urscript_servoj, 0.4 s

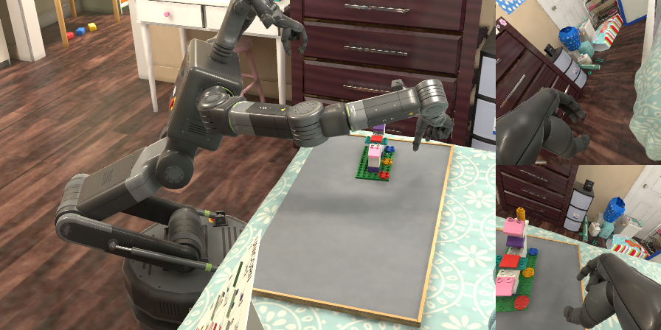R joints 129 48 -91 42 126 -88 -42, 675 -387 149, -18 19 -97, 72 69 0, 32, tips 15 14 124, 15 79 125, 7 43 75, -10 40 66, -21 39 60. L joints 133 72 -60 141 90 -110 78, 415 278 195, 5 1 -100, -96 -26 -6, 28, tips 15 -25 124, 24 -69 125, 6 -69 125, -10 -40 66, -21 -39 59. Torso joints 50. Base. Camera 135 -1948 1000, 3 87 -49, 100 -7 -5
servoj([2.2484, 0.8373, -1.5914, 0.7267, 2.1969, -1.5343, -0.7247]) # right
rq_move(170) # right
set_thumb([0.015, 0.014, 0.124]) # right
set_index([0.015, 0.079, 0.125]) # right
set_middle([0.007, 0.043, 0.075]) # right
set_ring([-0.010, 0.040, 0.066]) # right
set_little([-0.021, 0.039, 0.060]) # right
servoj([2.3179, 1.2556, -1.0397, 2.4535, 1.5776, -1.9252, 1.3642]) # left
rq_move(180) # left
set_thumb([0.015, -0.025, 0.124]) # left
set_index([0.024, -0.069, 0.125]) # left
set_middle([0.006, -0.069, 0.125]) # left
set_ring([-0.010, -0.040, 0.066]) # left
set_little([-0.021, -0.039, 0.059]) # left
set_torso([0.050])
set_base([0.000, 0.000, 0.0000])

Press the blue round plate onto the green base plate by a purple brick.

servoj([2.2552, 0.8181, -1.5836, 0.6484, 2.1869, -1.5689, -0.7518]) # right
rq_move(169) # right
set_thumb([0.016, 0.015, 0.124]) # right
rq_move(181) # left
set_thumb([0.015, -0.026, 0.124]) # left
set_index([0.023, -0.069, 0.125]) # left
set_little([-0.021, -0.040, 0.059]) # left
set_base([0.000, 0.000, 0.0002])
